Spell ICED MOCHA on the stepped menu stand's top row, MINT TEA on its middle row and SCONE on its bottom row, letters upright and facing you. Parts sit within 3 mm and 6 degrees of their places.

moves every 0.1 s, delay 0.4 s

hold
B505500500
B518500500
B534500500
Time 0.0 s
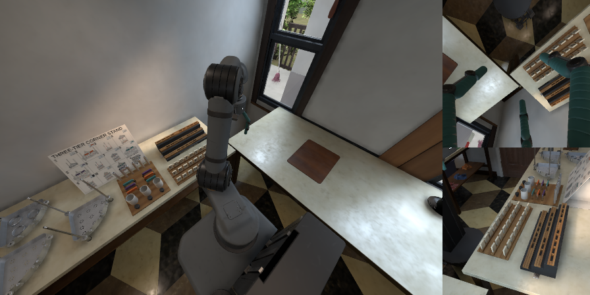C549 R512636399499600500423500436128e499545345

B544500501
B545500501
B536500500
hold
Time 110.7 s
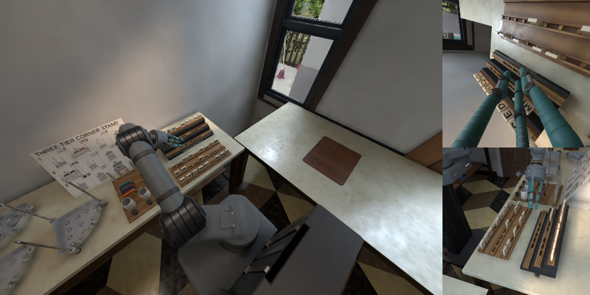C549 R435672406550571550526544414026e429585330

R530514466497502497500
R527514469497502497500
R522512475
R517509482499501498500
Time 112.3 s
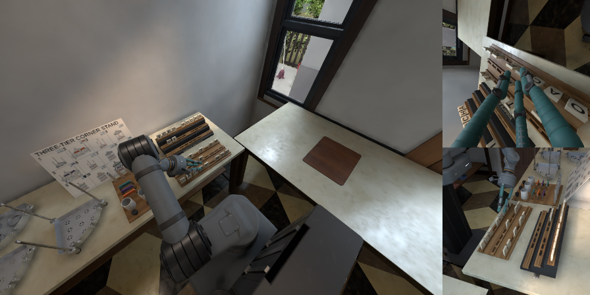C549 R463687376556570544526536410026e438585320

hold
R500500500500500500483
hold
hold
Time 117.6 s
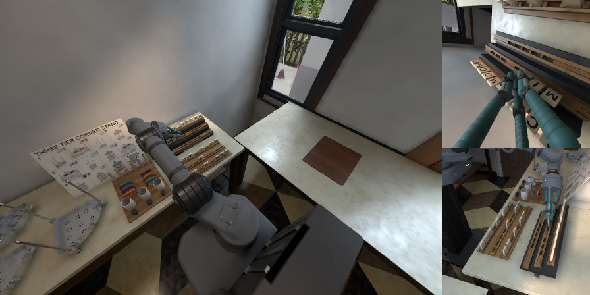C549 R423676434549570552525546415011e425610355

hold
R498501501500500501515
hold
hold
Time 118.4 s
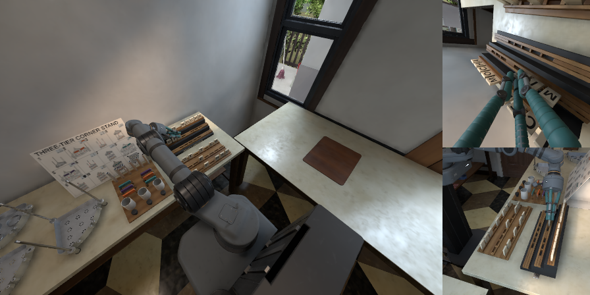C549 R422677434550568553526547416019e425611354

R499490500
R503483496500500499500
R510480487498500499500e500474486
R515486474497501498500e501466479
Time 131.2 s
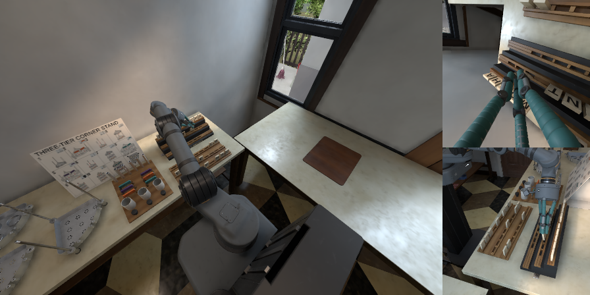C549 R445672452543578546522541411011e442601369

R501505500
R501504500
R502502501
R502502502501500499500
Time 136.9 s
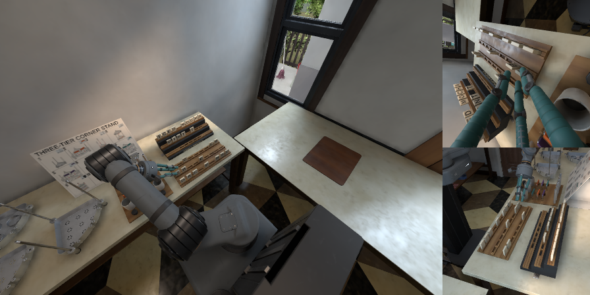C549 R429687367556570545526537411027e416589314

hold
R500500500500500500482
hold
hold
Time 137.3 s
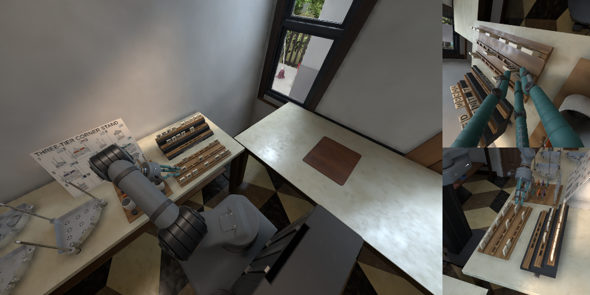C549 R430689368556570544526536410027e416590315

hold
hold
hold
R500499500500500500497
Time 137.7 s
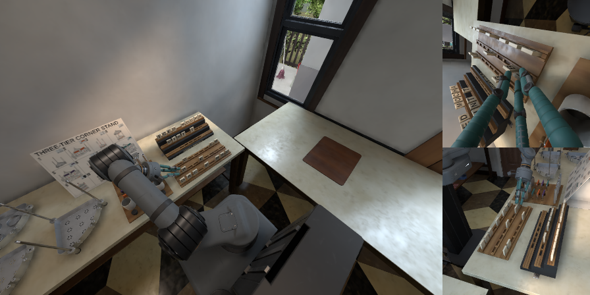C549 R430689368556570544526536410016e416590315

R500493500
R500485500
R500477501
R501470505500500501500
R502465516501500502500
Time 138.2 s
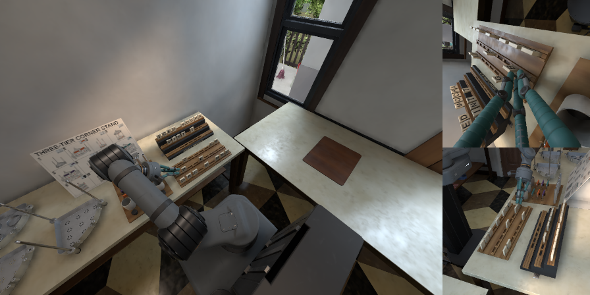C549 R430689368556570544526536410011e416589315

R505464527501500502500
R507471538500500502500e517486516
R509480545500500502500
R511487548501500502500
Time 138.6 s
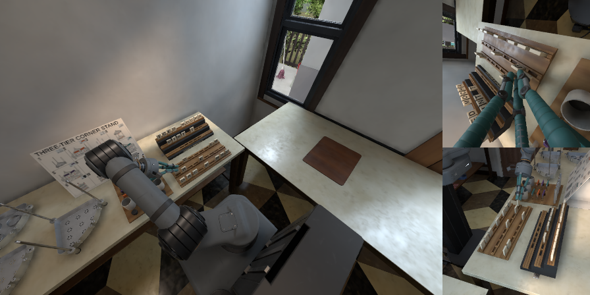C549 R430678370555571545526537411011e420580315

R511491549501500502500
R512493549501499502500
R513494549501499503500
R514494548
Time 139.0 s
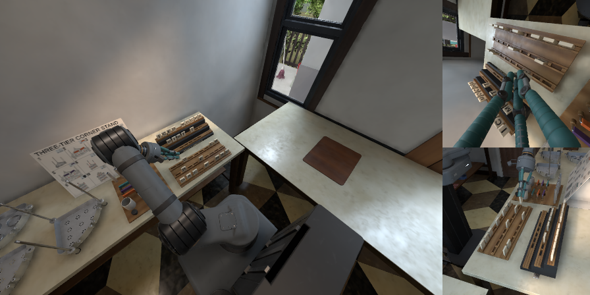C549 R434666387552573545524538411011e427575324

R514494548501500503500
R514494548501499503500
R514494548501499503500
R515495548501499503500
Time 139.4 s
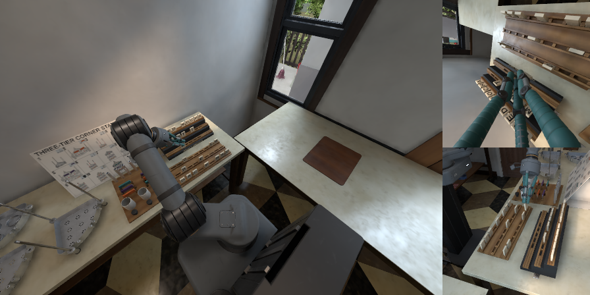C549 R439663408549574546523539411011e433577338

R515496549501499503500
R515498549
R514502548501499503500
R511510544501499503500
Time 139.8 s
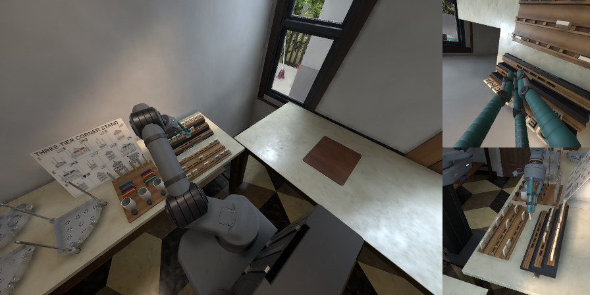C549 R445661429547576546522541411011e439581352

R508518537501499503500
R502523523
R497523509501499502500
R495517501
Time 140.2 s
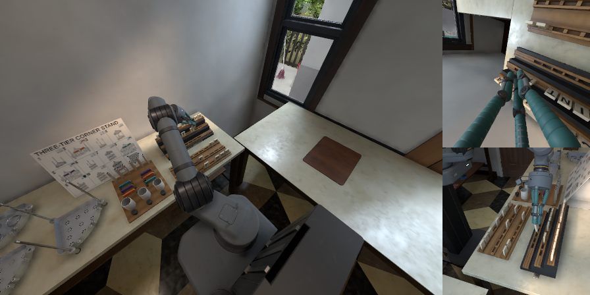C549 R452661450544577547521542411011e446590367

R498510499
R500505500
hold
hold
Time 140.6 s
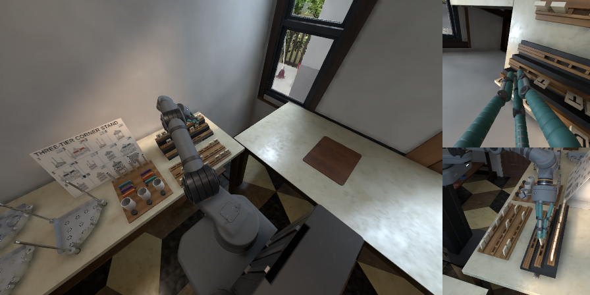C549 R453670458541578547520542412011e448599372

R499500500
hold
hold
R499502500
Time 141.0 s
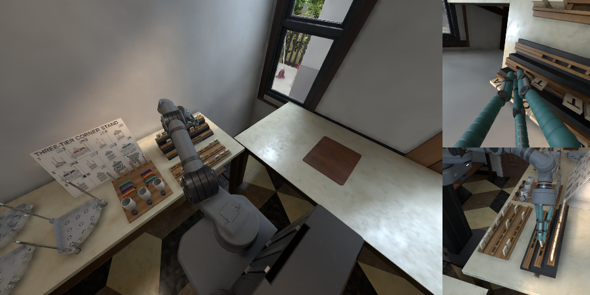C549 R453672458541578548521543412011e448599372

R498504500
R498505501e498510500
R500506500e498510498
R501505500e500504499
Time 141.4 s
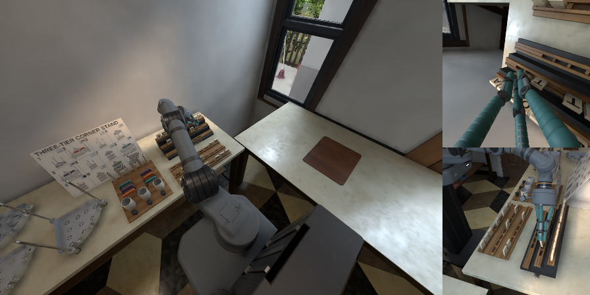C549 R452672458541578548521543412011e448600372

R502502501e501501501
R502502501501500499500e499502501
R501503500502500498500
R498504499503500496500
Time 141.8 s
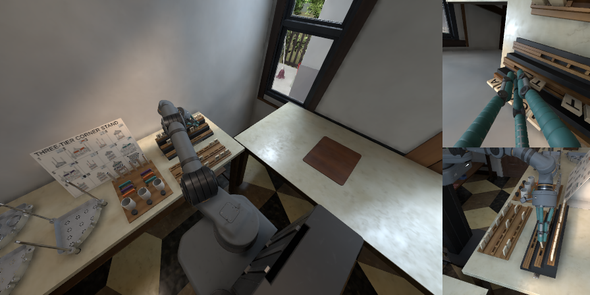C549 R452674458541578548521543412011e448603372

R497503500503500497500
R495502502502500498500
R495501503501500498500
R494502502501500499500
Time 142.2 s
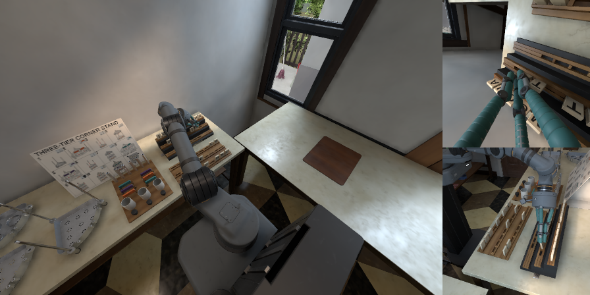C549 R452675458543575550522545413011e446605372

R495503501502499499500
R496503500502499499500
hold
hold
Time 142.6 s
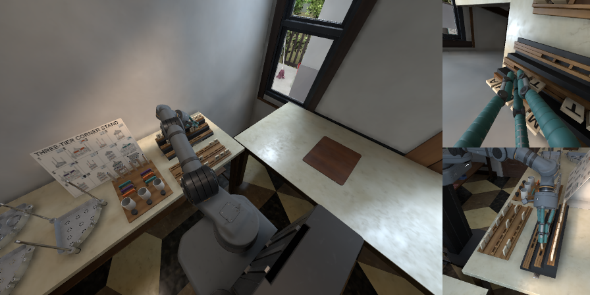C549 R451676459546573550523545414011e445608372

hold
R500500500500500500500
hold
hold
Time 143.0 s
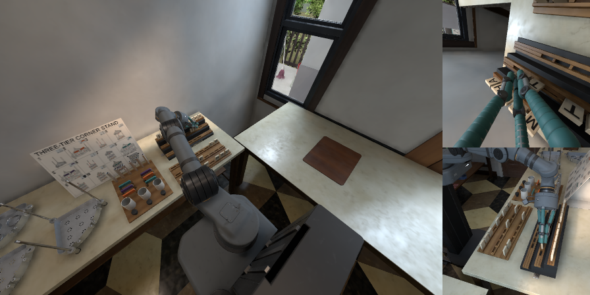C549 R451677458547571552524546415011e444609371

hold
R499500501500500500515
hold
hold
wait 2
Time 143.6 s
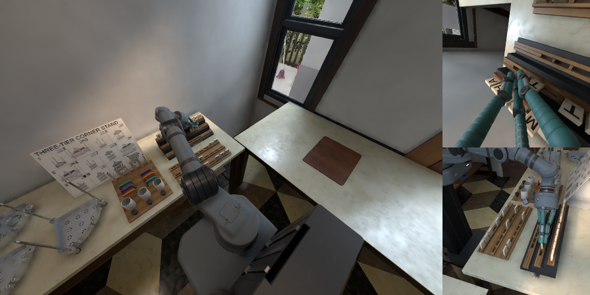C549 R451677458548571552524546415011e444609371

hold
R500499500500500501500
R499493500
R497486498500499501500
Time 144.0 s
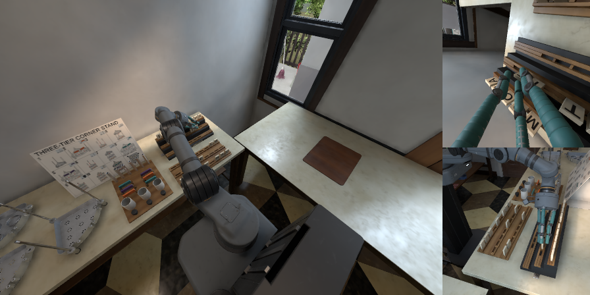C549 R451677459548571552524546415026e444610371

R497483488
R497484475499500499500
R496488461499501498500
R497494452499501498500
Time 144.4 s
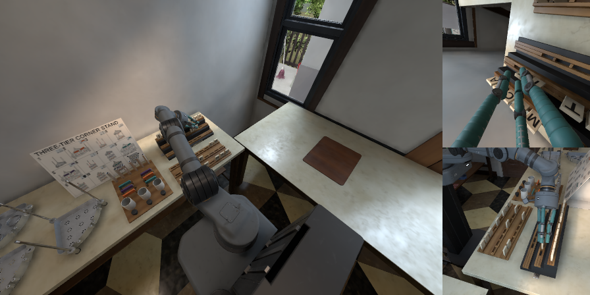C549 R450674458547572552524547415026e444606370

R498499447499501498500
R498501446498501497500
R498504446498501497500
R498506447498502497500
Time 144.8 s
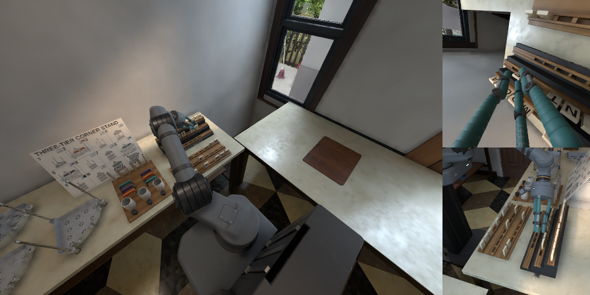C549 R449669443547571552524546414026e440593358

R498507447
R498508447498502498500e492494467
R498509448498501497500e491497469
R498510448498501497500
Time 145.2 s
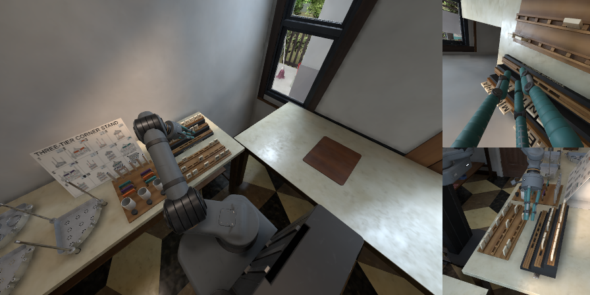C549 R448670420550571550525543413026e436584343

R498511448498501498500
R498511448498502498500
R498512448498502497500
R499513450
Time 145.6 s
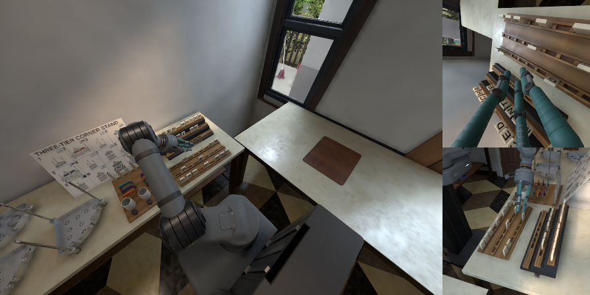C549 R447674397552570548526541413026e432581329

R499513454498501498500
R499511461498501498500
R498510471
R499508480
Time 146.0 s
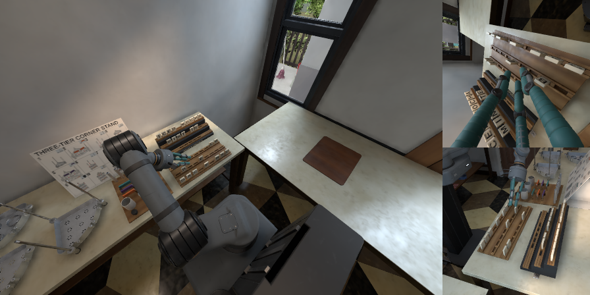C549 R446679375555569546526539412026e428580317

R500504490
hold
hold
R500500501499500500500
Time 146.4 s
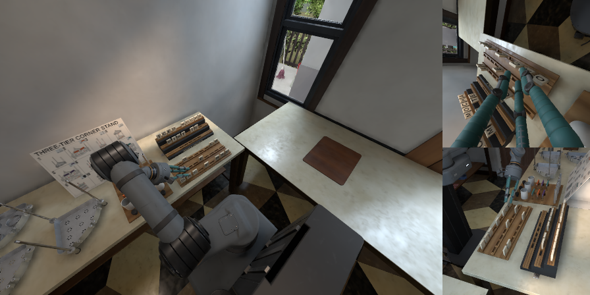C549 R445683362557569545526537411026e425582310

hold
hold
R503507503
R506513506
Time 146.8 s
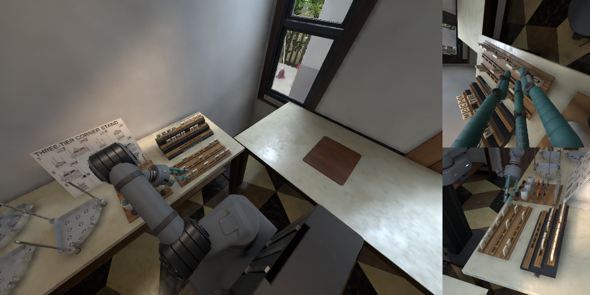C549 R445684361557569545526536411026e425582309

R507513506
R505510504
R503505502
hold
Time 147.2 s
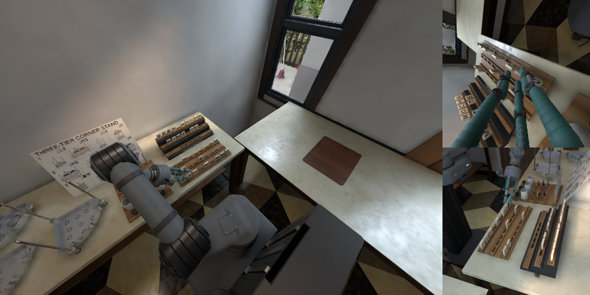C549 R447686362557569544526536410026e425584311

hold
hold
R500500499500500500483
hold
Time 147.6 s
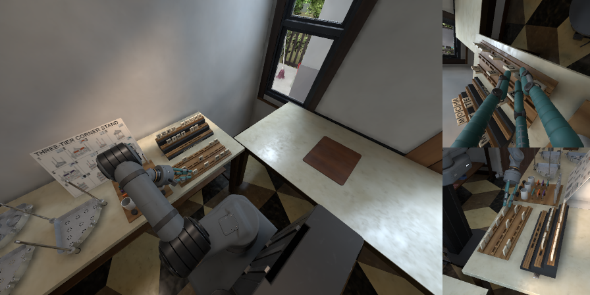C549 R448689363557569545526536410026e425586313

R500500500
hold
hold
hold
R500497500500500500497
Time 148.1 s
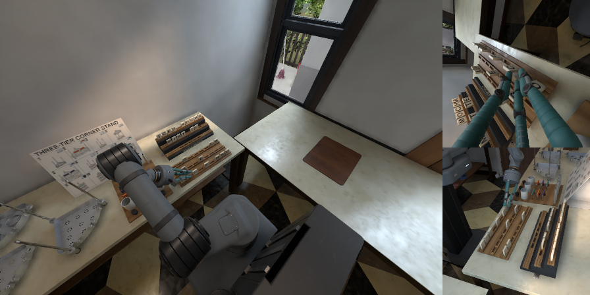C549 R448689363557569545526536411012e425586313

R500490500
R500480501e507487493
R500471503500500501500
R500466512501500502500
R501463525501500502500
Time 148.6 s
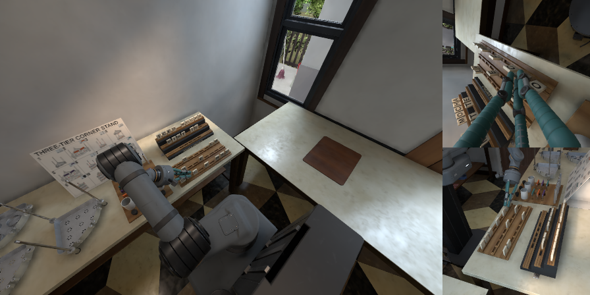C549 R448688363557569545526536410011e426584312

R502467539500500502500
R504476547500500502500
R506485552501500502500
R506490554501499502500
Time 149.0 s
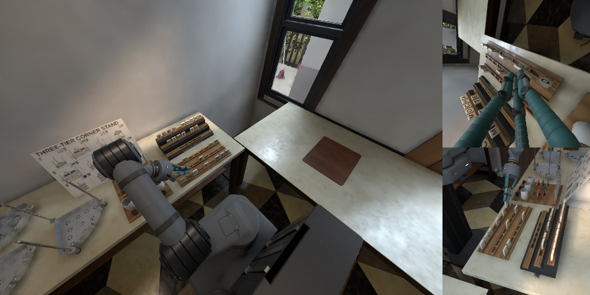C549 R448676367555570545525537411011e431574311

R507492554501499503500
R507494554502500503500
R507494554502500503500
R507494553501499503500
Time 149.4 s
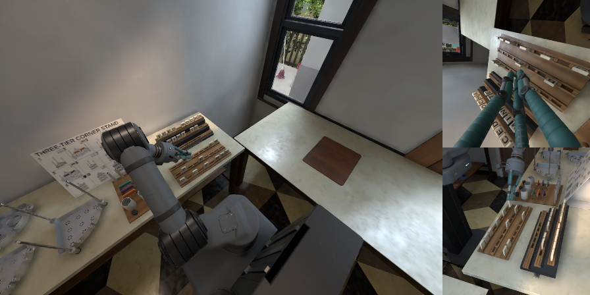C549 R450666387553572545524538411011e436572323

R508495553501499503500
R508495554501499503500
R508495554502499503500e512515532
R508495554502499503500e512518534
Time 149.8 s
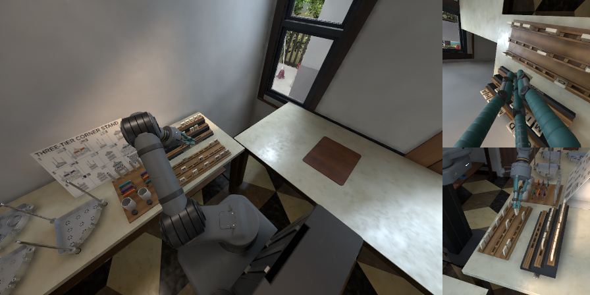C549 R453663411550574546522540411011e441575338

R508497554501499503500e513520538
R508499555501499503500e514523539
R507506553502499503500
R504514547502499503500
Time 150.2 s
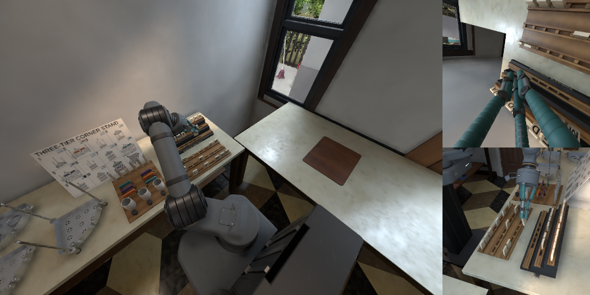C549 R457661434547575547521542412011e445581354

R500521535502499503500
R496525519
R495522506501498502500
R495514501
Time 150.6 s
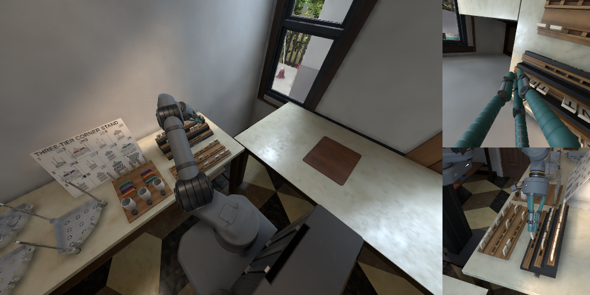C549 R460662456544576547520543412011e451593371

R498508500
hold
hold
hold
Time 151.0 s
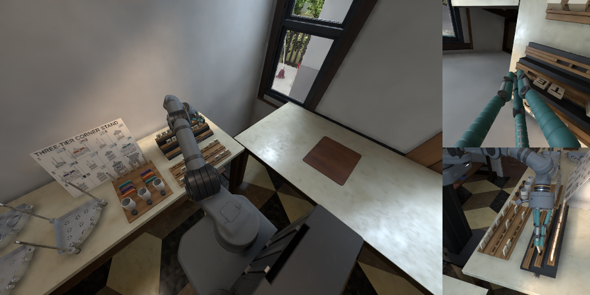C549 R460671464541577548519544413011e453602375

hold
hold
R500501500
R499503499
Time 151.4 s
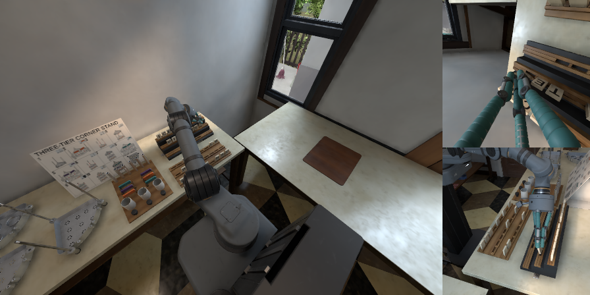C549 R460672464541577549520545413011e453602375

R498505499
R499506500
R500505501
R502503501
R502502501501500499500
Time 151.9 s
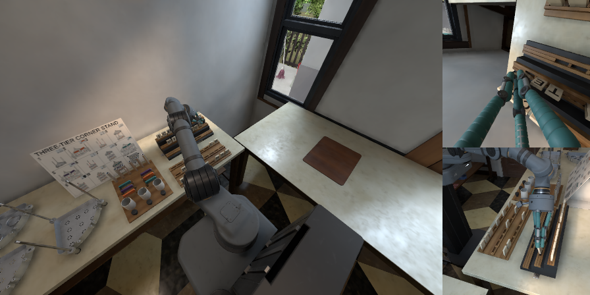C549 R459673464541577549520545413011e452603375

R501502500502500497500
R498504499503500496500
R497503500503500497500
R496502501502500498500
